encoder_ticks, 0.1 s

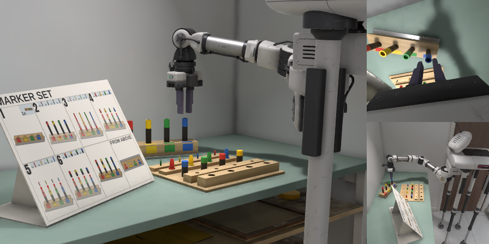R joints 48 103 -85 72 -78 99 -154, 834 -113 144, -1 1 -100, -1 -100 -1, 24. Torso joints 565. Base. Camera -597 1136 429, 74 -65 -17, -66 -76 1
2594,3218,1078,2869,1157,3170,294,24,565,0,0,2048

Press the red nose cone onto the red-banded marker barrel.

2612,3231,1096,2939,1177,3175,352,27,565,0,0,2048
